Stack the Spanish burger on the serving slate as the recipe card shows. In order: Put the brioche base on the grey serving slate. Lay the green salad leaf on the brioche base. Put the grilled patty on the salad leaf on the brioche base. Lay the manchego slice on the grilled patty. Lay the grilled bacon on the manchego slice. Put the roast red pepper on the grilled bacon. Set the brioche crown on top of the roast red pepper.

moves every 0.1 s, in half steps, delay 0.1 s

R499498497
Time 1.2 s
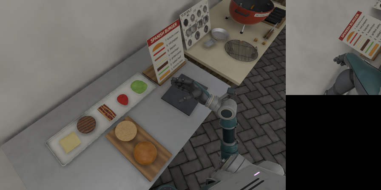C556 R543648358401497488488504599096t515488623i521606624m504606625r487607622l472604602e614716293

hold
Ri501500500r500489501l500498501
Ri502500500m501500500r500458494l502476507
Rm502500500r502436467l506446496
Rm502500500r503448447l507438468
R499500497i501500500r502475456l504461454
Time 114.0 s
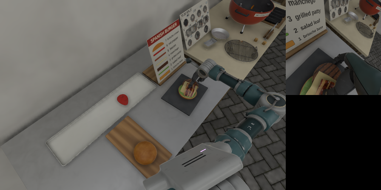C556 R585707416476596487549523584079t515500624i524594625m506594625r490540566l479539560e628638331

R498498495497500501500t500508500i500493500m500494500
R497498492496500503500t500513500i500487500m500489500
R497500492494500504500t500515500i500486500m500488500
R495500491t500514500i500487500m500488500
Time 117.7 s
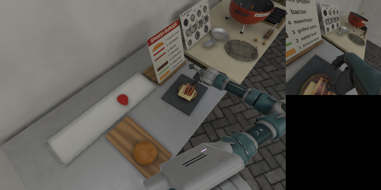C556 R586701413478596516550498586039t515520624i524574626m506574625r490540566l478539560e635635320

R495508493505500498500
R493506488
R492504485
R492500485
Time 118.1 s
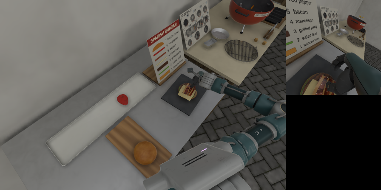C556 R585703411479596518550495586039t515520624i524574626m506574625r490540566l478539560e635635320

R490500484
R490500484
R491500482
R491500482
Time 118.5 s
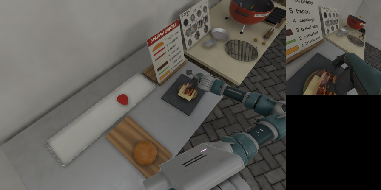C556 R583703408479596518550495586039t515520624i524574626m506574625r490540566l478539560e636635319

R492502485
R492502485
R493500488
R494500490
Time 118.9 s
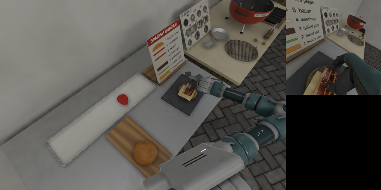C556 R581703405479596518550495586039t515520624i524574626m506574625r490540566l478539560e636634318

R495500493
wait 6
R498498499
hold
hold
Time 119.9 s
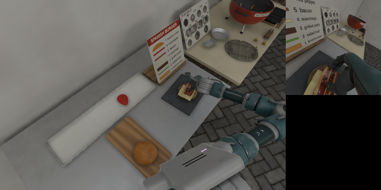C556 R581703405479596518550495586039t515520624i524574626m506574625r490540566l478539560e636634318

hold
R496486500499506497500t500494500i500505500m500505500
R492476503497514496500t500489500i500511500m500511500
R488476507492524494500t501489500i500511500m500511500
R486484511489532490500
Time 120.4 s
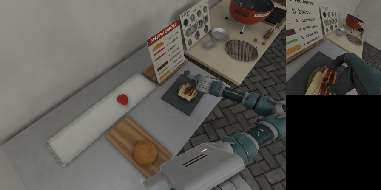C556 R580700406481597518556496583053t514513624i524581626m506581625r490540566l478539560e634635322

R482494514487536489500
R482502514487536491500
R486512511488532492500t500499500
R489522508490524493500
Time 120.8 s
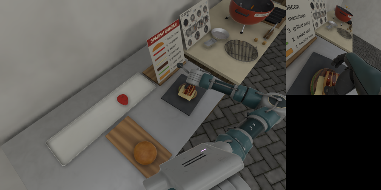C556 R577700408491599512574499567063t515508624i524585626m506586625r490540566l478539560e626639335

R494526504495514497500
R498524499498506499500
R502514496
hold
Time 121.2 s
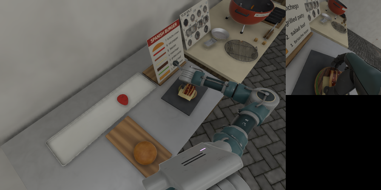C556 R576705410494599509580499560063t516507624i524585626m506586625r490540566l478539560e623641338

hold
Rt499501500
R499500497t499504500i500498500m500497500
R498500495500504500500t499509500i500493500m500492500
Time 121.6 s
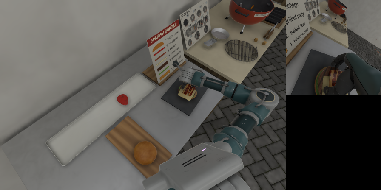C556 R577705410494599509580499560064t516507624i524585626m506586625r490540566l478539560e623641338

R497500492500508500500t499513500i500489500m500488500
R495500491501510498500t499503500i500500499m500499500
R495500491501510498500t500510499i500497499m500495499r500500498l501500498
R494500490501512498500t500502500i500496500m500495500r500500499l501500500
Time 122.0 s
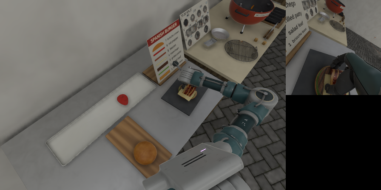C556 R576705409495599509583499556050t515515624i524579625m506579626r490540566l478539560e622642339

R495500488501514498500t500503500i500495500m500495500
R495500488502516496500t499500500i500500501m500499500r500500501l500500501
R495500488503518495500t500510499i499496500m500495499r500500499l500500499
R494498490503514495500t500501500i500498500m500498500r500500501l500499500
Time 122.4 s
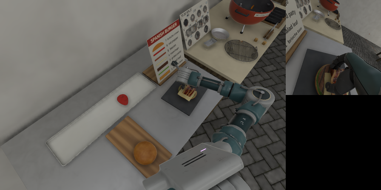C556 R575705407498599511588497547042t515519624i524576626m507575625r490540566l479539560e619643342

R495498493502510496500t500504499i500496499m500497499r500501500l500500499
R500498496502506496500t499498501i500501500m500501501r500500501l500500501
Rt499498501i500501500m500501500
Rt499497501
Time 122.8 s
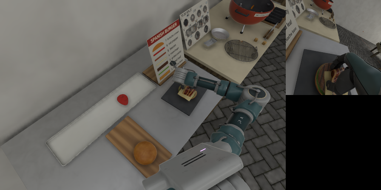C556 R575705406502599512591494541036t515522624i524573625m507573625r490540566l479539559e618643343

hold
R499498497500498500500t499495500i500503500m500502500
R503494499502488501500t499489500i500508500m500508500
R506488501504476502500t499487500i500508500
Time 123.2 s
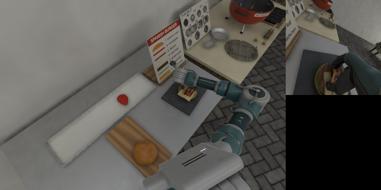C556 R575705407501599512590494542041t515519624i524575625m507575625r490540566l479539560e619643342

R510484498504470502500t500489500
R511484496504468502500t500496500
R512488493504468502500t501502500
R515492492504470502500t500504500
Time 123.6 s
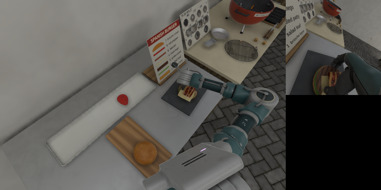C556 R577702407497599514580494560059t515508625i524582625m507582625r490540566l479539560e625640336

R512496490504470502500
R510500489504468502500t500502500e532490458
R508504488503468504500
R505508489503470504500
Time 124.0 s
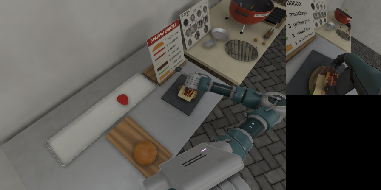C556 R579702405493599515564493576056t515511625i524582625m507582625r490540566l479539560e631637327

R502510492504476502500
R500510496502482501500
R505506504
R510502512
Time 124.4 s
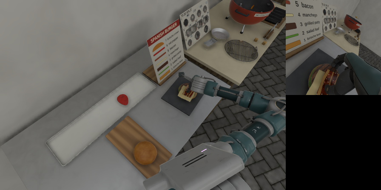C556 R579704404489598515551493586055t515512625i524582625m507582625r490540566l479539560e633636324

R510500516
R510500516
R510500516502500501500t499503500
R510500516
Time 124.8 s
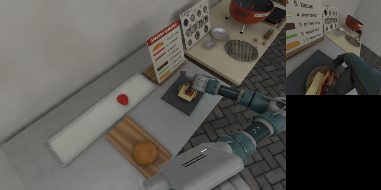C556 R582704408489598514551493586057t515510625i524582625m507582625r490540566l479539560e633636324

R512500517
R510500516t500504499
hold
R501500503
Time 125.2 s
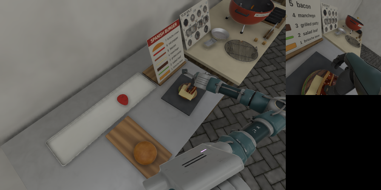C556 R584704411488598515551493586056t515511624i524582625m507582625r490540566l479539560e633636324

Rt499503500
hold
hold
hold
R496494494t500503500i500498500m500499500
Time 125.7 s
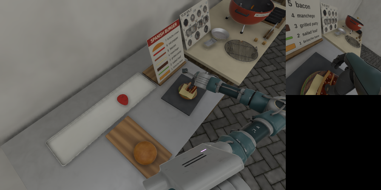C556 R584704411488598515551493586054t515513624i524582625m507582625r490540566l479539560e633636324

R495488488499502497500t500508500i500493500m500493500
R489484481500504496500t500511500i500488500m500488500
R484484474498504495500t500502500i500496500m500495500
R480488468497506492500t501506500i500498500m500498500r500500499l500500499
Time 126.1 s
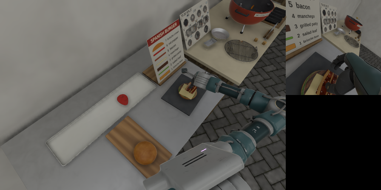C556 R583702409491598515553492585037t515521624i524573625m507573625r490540566l479539560e633636324

R479494465495506491500t500499500i500498500m500498500r499500500
R477500464495506491500t500503500i500495500m500495500r499500500
R480502468496506494500i500498500m500498500r500501500
R485508475498506495500t501512498i500495499m499495499r500500498l501500499
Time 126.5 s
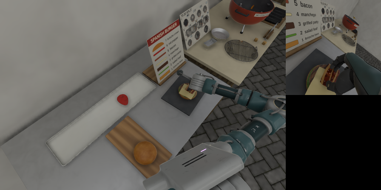C556 R579701402497599512556492583033t515522624i524570625m507570625r489540566l478539559e631636327

R491514482497504496500t500499500i500499500m499500500r501500500l501500500
R495518491t501507499i500495499m500495499r500500499l500500499
R497516496t499496501i500501500m500501500r500500501l500500501
R499508497
